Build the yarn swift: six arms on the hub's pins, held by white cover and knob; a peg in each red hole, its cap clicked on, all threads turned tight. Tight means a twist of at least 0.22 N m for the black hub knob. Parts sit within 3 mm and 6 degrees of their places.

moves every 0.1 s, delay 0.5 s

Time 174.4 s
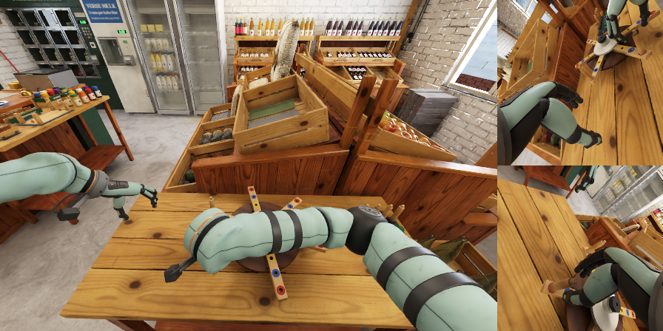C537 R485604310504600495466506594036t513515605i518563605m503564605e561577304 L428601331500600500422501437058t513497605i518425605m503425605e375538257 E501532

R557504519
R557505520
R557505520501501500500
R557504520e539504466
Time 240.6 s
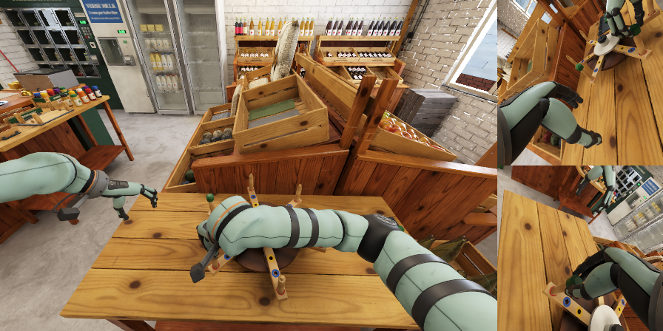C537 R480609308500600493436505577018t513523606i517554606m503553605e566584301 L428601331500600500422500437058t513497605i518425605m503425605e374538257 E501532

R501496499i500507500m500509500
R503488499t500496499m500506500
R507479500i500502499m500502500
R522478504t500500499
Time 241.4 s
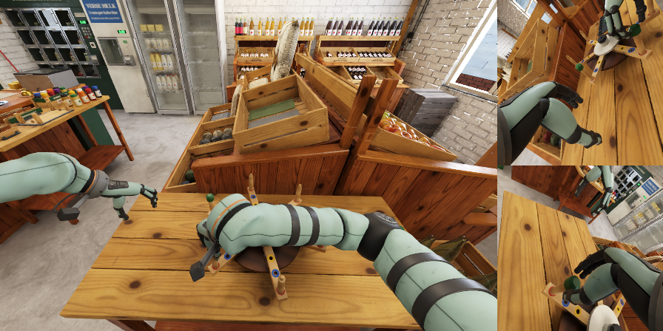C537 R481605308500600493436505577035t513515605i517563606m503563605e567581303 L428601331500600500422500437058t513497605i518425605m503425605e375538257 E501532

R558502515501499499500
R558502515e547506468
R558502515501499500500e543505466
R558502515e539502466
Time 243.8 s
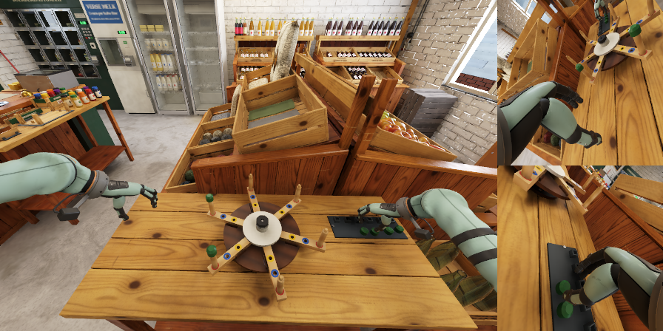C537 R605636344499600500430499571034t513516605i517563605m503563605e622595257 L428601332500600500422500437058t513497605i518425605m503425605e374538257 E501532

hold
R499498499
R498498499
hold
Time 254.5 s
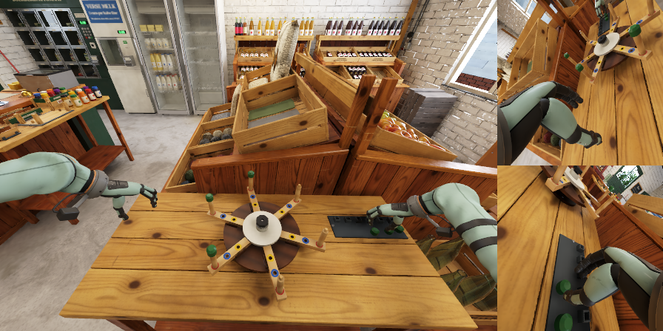C537 R614637344499600500414499551034t512516605i518563605m504563606e620592263 L428600331500600500422500437058t513497605i518425605m503425605e374538257 E501532

hold
R499498499
hold
R499498499
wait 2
R499505500
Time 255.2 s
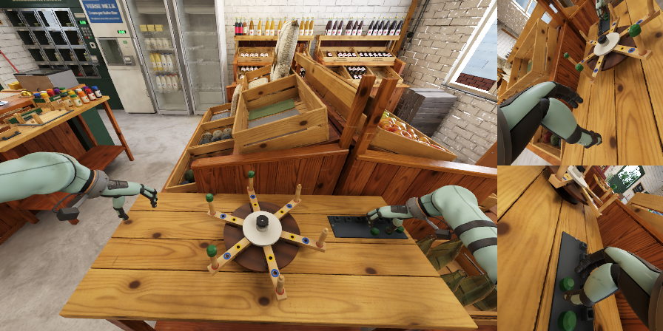C537 R614637344500600500414500550034t512516605i518563605m504563606e620592263 L428600331500600500422500437058t513497605i518425605m503425605e374538257 E501532

R499512500
R499512499
R500509499
R500504499
R499500499
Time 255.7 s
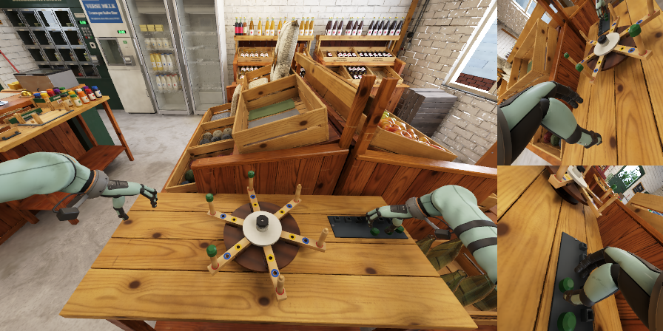C537 R614638344500600500414500550034t512516605i518563605m504563606e620593264 L428600331500600500422500437058t513497605i518425605m503425605e374538257 E501532

hold
hold
Rt501508500i500494500m500494500
Rt501511500i500494501m500492500
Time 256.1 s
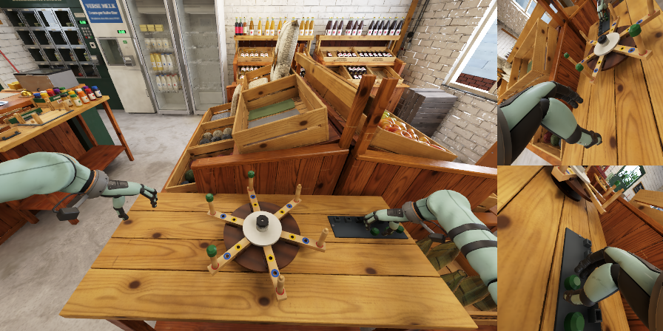C537 R613643344500600500414500550034t512516605i518563605m504563606e618595264 L428600331500600500422500437058t513497605i518425605m503425605e374538256 E501532

Ri500494501m500492500
Ri500494500m500495500
Rt500504499m500496499
Rt501507498i499492498m499494498
Rt501509498i499491498m499493498
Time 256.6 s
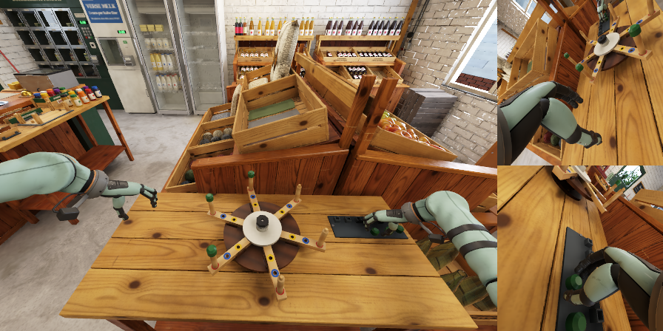C537 R613643344500600500414500550029t513519605i518561605m504560606e618595264 L428600331500600500422500437058t513497605i518425605m503425605e374538257 E501532

Rt501511497i499489496m499492497
Rt500513496i499488496
Rt500515496m501495498
hold
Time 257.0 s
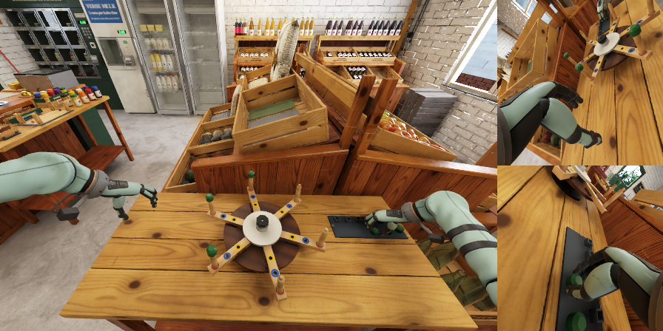C537 R613643344500600500414500550019t513524605i518556606m504555606e618595264 L428600331500600500422500437058t513497605i518425605m503425605e374538257 E501532

hold
R499488498500499500500
R496476497500497500500
R485466491500494500500
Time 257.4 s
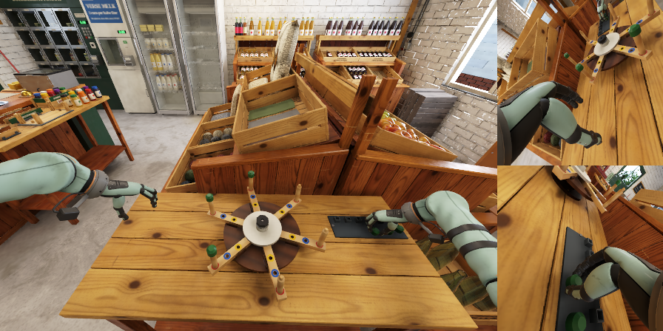C537 R613643344500600500414500550016t514523605i517553605m502551604e618595264 L428600331500600500422500437058t513497605i518425605m503425605e374538257 E501532

R471462484500490500500
R461463478500488500500
R456466475499487501500
R454467474499487501500e505494495
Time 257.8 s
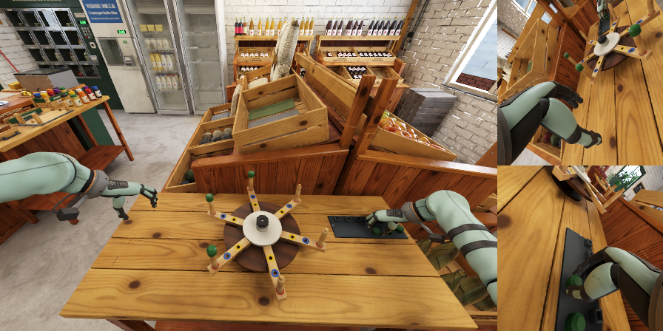C537 R612638344500600500413500549016t513523605i517553605m503551605e620593263 L428600331500600500422500437058t513497605i518425605m503425605e374538256 E501532

R453468474499487501500e504493499
R453468474500487501500
R453469474500487501500
R452471474499487501500
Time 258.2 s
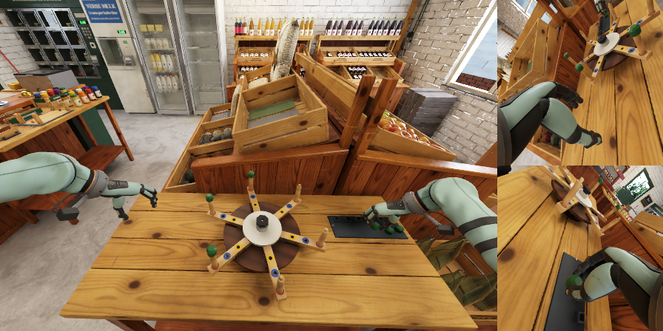C537 R600625337501600501407501536016t513523605i517553605m503551605e625589258 L428600331500600500422500437058t513497605i518425605m503425605e374538257 E501532

R451474473499487502500
R449482472499487502500e491500518
R447489471499486501500e486506522
R446492471500486501500e482507525
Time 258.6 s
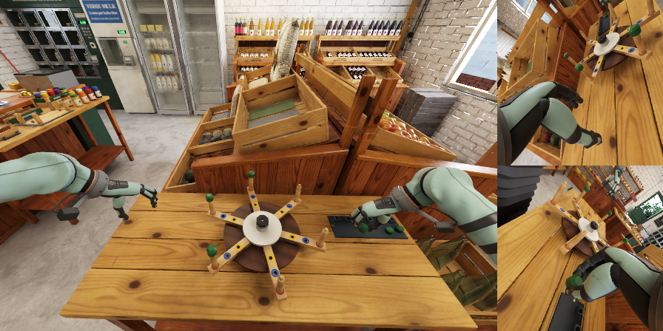C537 R577610324501600501401501515016t513523605i517553605m503551605e627584259 L428600331500600500422500437058t513497605i518425605m503425605e374538257 E501532

R446494470500487501500e478507527
R446494470500487501500e474507531
R447494471500487501500e469507533
R453499475499489501500
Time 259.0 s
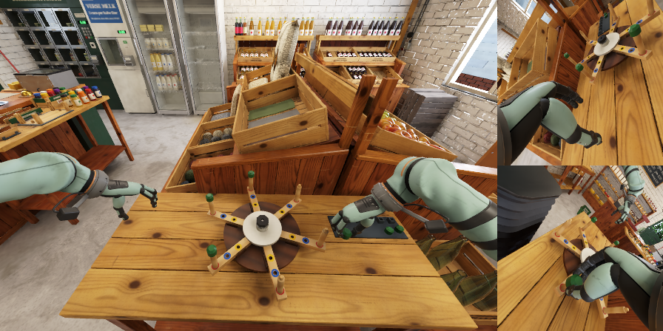C537 R558603314501600500400501498016t513523605i517553605m503551605e624583266 L428600331500600500422500437058t513497605i518425605m503425605e374538257 E501532

R463504480500491501500
R478508487500494501500
R491508493500497501500
R499505497
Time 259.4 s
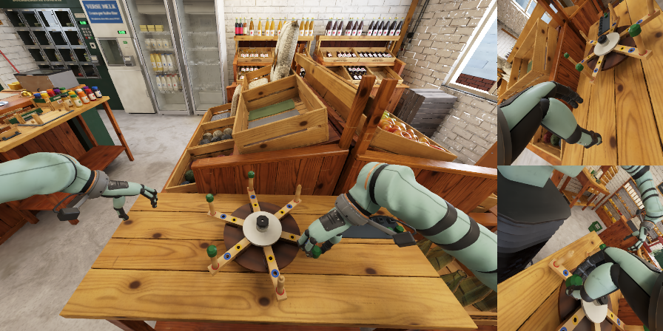C537 R532600299501600500403501476016t513523605i517553605m503551605e613585279 L428601331500600500422500437058t513497605i518425605m503425605e374538257 E501532

hold
R501499499500500501500
hold
R500499499
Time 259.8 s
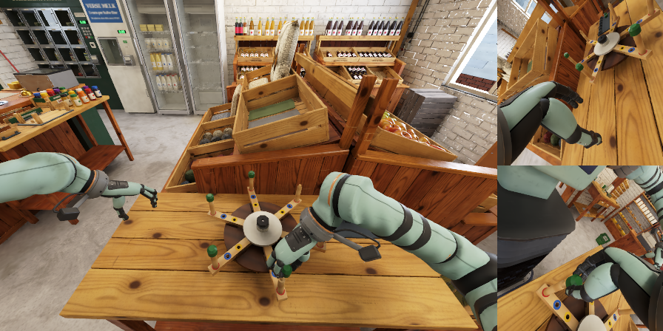C537 R521603294501600500406501467016t513523605i517553605m503551605e605589284 L428601331500600500422500437058t513497605i518425605m503425605e374538257 E501532

R499501500500500499500
R499504500500500498500
R500504499
R501503499
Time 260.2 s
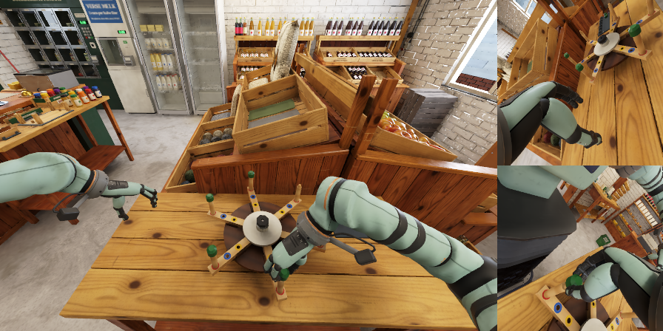C537 R521605294500600500406500466016t513523605i517553605m503551605e605590284 L428601331500600500422500437058t513497605i518425605m503425605e374538257 E501532

R502504499
R502505499
R503504499
R504502499
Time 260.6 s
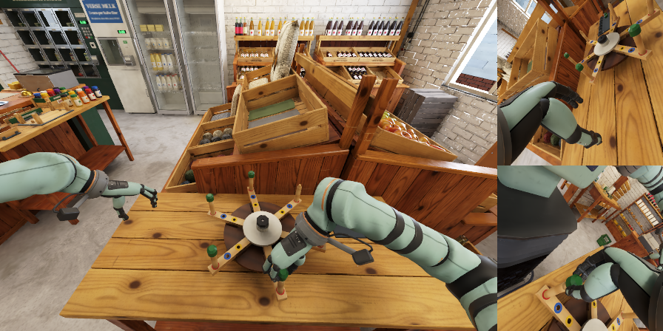C537 R521606294502600500406501466016t513523605i517553605m503551605e605590284 L428601331500600500422500437058t513497605i518425605m503425605e374538257 E501532

hold
R502499499
hold
hold
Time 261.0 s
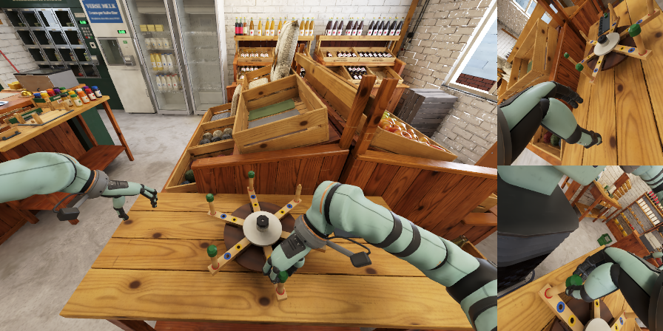C537 R521609294501600500406501466016t513523605i517553605m503551605e605592283 L428601331500600500422500437058t513497605i518425605m503425605e374538257 E501532

hold
hold
R501499499
hold
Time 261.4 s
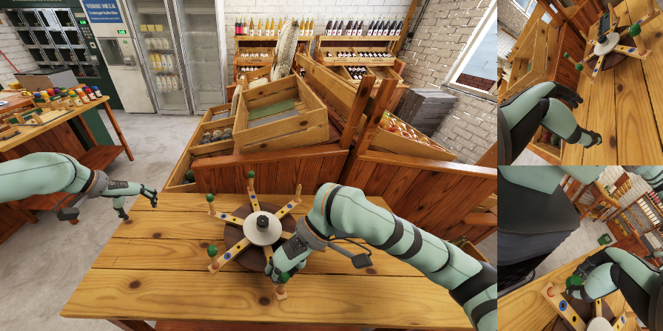C537 R522609294502600500406501466016t513524605i517553605m503551605e606592282 L428601331500600500422500437058t513497605i518425605m503425605e374538257 E501532

hold
Rt499502499i501500500m500501500
Rt500499500i500499500m500499500
Ri500501500m500501500
Rt500499500i499501500m500501500
Rt500499500i500502500m500502500
Rt500498500i500503500m500503500
R501498499t500492499i500509500m500508500
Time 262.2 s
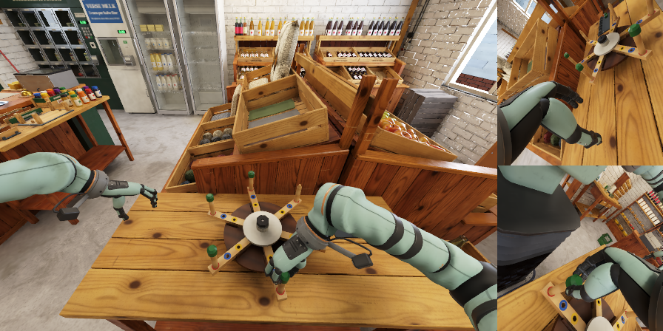C537 R522609294502600500406501466018t513523605i518554605m503552605e606592282 L428601331500600500422500437058t513497605i518425605m503425605e374538257 E501532

R501497499t500494499i500507500m500508500
R502489499500501500500t500496499e500496503
R506480501500502500500e503489505
R520478508500505500500
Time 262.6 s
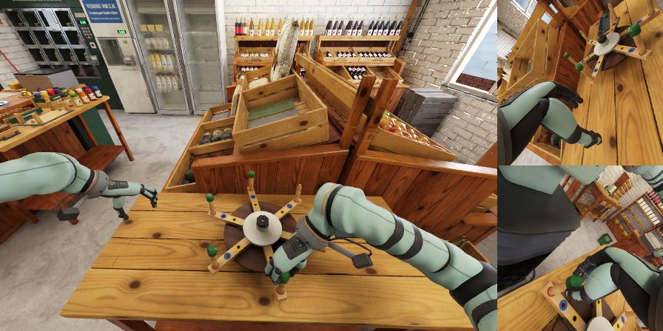C537 R522609294502600500406501466022t513521605i517556605m503554605e606592282 L428601331500600500422500437058t513497605i518425605m503425605e374538257 E501532

R535483515500509500500t500501500
R546492520500512500500
R551500523500513500500e529494468
R553503524500512500500e524497468
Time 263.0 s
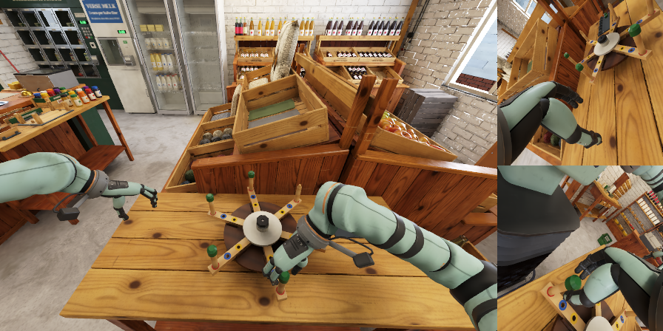C537 R523604294502600500405501468034t513515604i517563605m503562605e606589283 L428601331500600500422500437058t513497605i518425605m503425605e374538257 E501532

R553504524501512500500e521496470
R552506524501513500500e517496474
R552508524500513499500e513497478
R551513524500512499500
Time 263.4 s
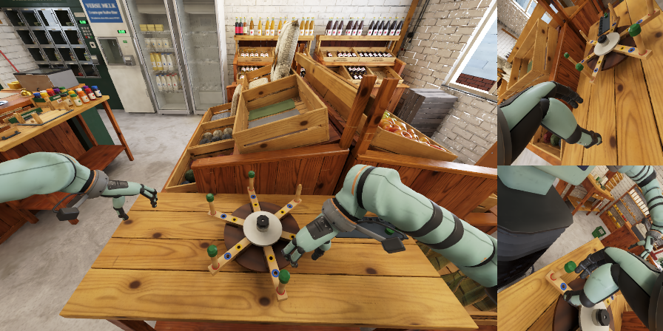C537 R541601303501600499401501484034t513516604i517563605m503562605e619584273 L428601331500600500422500437058t513497605i518425605m503425605e374538257 E501532

R549518523501512499500
R549521522501513499500
R549522522500513499500
R548523522500513499500e496511497
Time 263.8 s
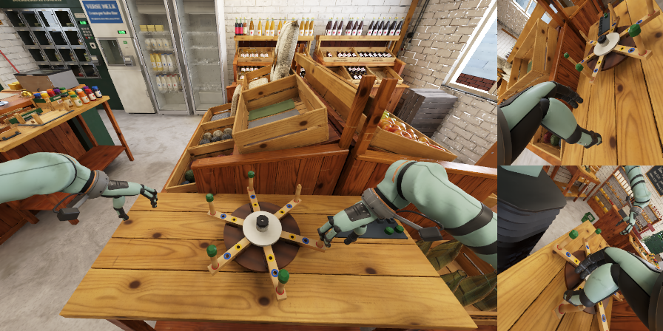C537 R561603313500600500400500500034t513516604i517563605m503562605e627582261 L428600331500600500422500437058t513497605i518425605m503425605e374538257 E501532

R548524522501513499500
R548524522501513499500
R548523523501513499500
R547523523500512499500
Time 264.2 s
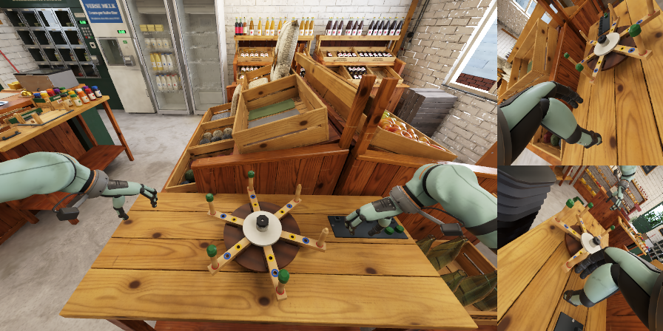C537 R583611324500600500402500519034t513516604i517563605m503562605e629584255 L428600331500600500422500437058t513497605i518425605m503425605e374538257 E501532

R546523522500512499500
R541524519500512499500
R533524515501510499500
R520521509501507499500
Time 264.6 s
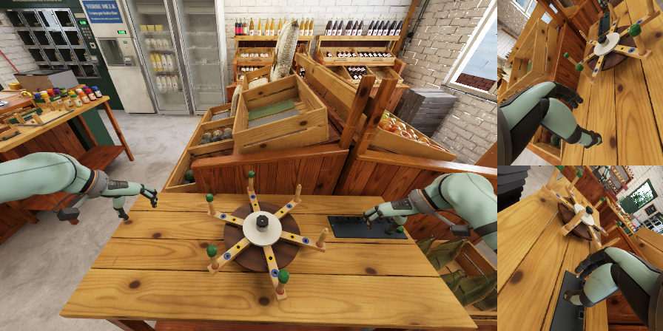C537 R606623335499600500408499540034t513516604i517563605m503562605e626588257 L428601332500600500422500437058t513497605i518425605m503425605e374538257 E501532

R508516504500504498500
R502509500
hold
R499499499
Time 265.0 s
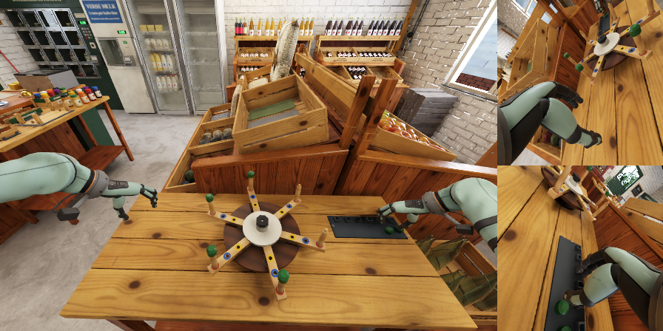C537 R623632343499600499415499553034t513516604i517563605m503562605e622588265 L428601331500600500422500437058t513497605i518425605m503425605e374538257 E501532

hold
hold
hold
R499498499
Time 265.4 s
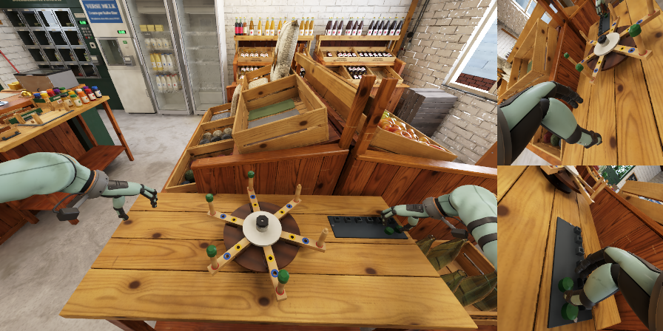C537 R627638345500600500418500558034t513516604i517563605m503562605e620589267 L428601331500600500422500437058t513497605i518425605m503425605e374538257 E501532

R498498499
hold
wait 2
R500504499
R500510498
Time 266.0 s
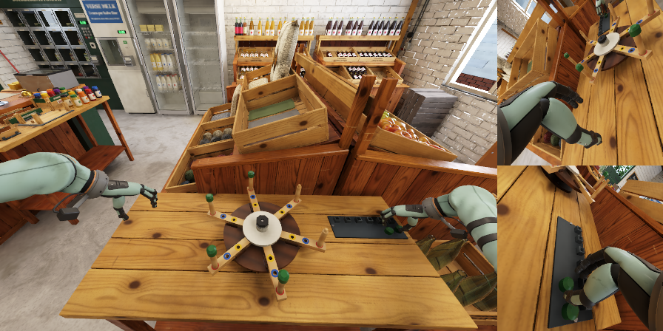C537 R627638345500600500418500558034t513516604i517563605m503562605e620589267 L428601331500600500422500437058t513497605i518425605m503425605e374538257 E501532

R499511498
R499509498
R499504499
R500500499
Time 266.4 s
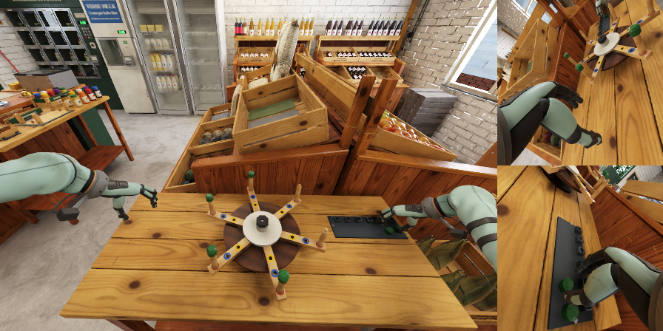C537 R626640345500600500418500558034t513516604i517563605m503562605e620590267 L428601331500600500422500437058t513497605i518425605m503425605e374538257 E501532

hold
hold
Rt501506500i500494500m501493500
Rt501511500i500493500
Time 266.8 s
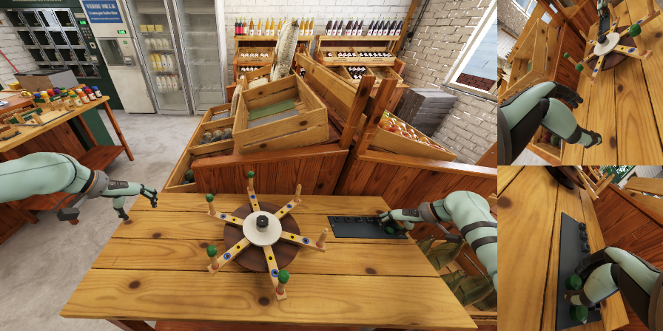C537 R626643345500600500418500558034t513516604i517563605m503562605e618591268 L428601331500600500422500437058t513497605i518425605m503425605e374538257 E501532

Ri500493500m500493500
Ri500495500m500496500
Rt500505500i500495500m500496500
Rt500508499i500493499m500495499
Rt501512498i501491498m500493499
Rt501515497i500490498
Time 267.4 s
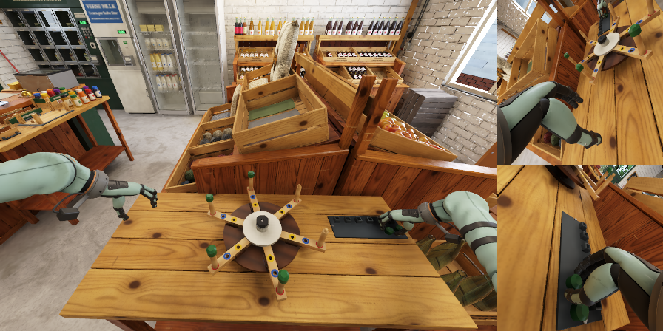C537 R626643345500600500418500558022t514523604i517558605m504557605e618591268 L428601331500600500422500437058t513497605i518425605m503425605e374538257 E501532

Rt501516496i500489497m500493498
Rt500515496m501493497
hold
hold
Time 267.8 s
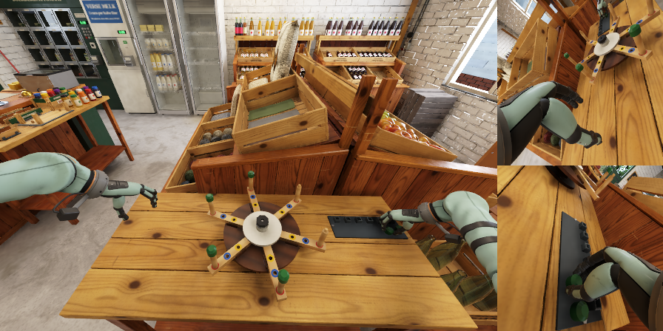C537 R626643345500600500418500558017t514524605i518555606m503554606e618591268 L428601331500600500422500437058t513497605i518425605m503425605e374538257 E501532

R498487499
R494476500
R481469504
R465466509
